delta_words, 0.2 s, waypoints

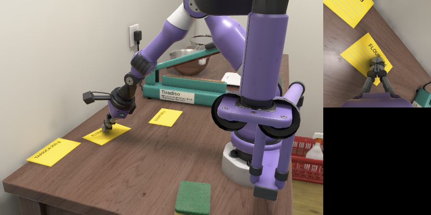R -156 418 840, -44 84 32, -30 -47 83, 0. Camera 436, 1 39 92, 100 -1 0

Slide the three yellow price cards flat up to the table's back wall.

R left 34 down 3 away 17 ccw 3 tipleft 4 open 1
